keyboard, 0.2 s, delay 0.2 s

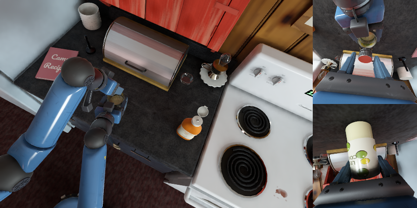R -108 658 320, 16 42 89, -98 0 18, 73. L -107 553 318, 22 91 36, -86 0 51, 52. Camera 756, 10 90 41, 99 -10 0

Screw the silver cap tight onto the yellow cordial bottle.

R> x9 L> a1 q17
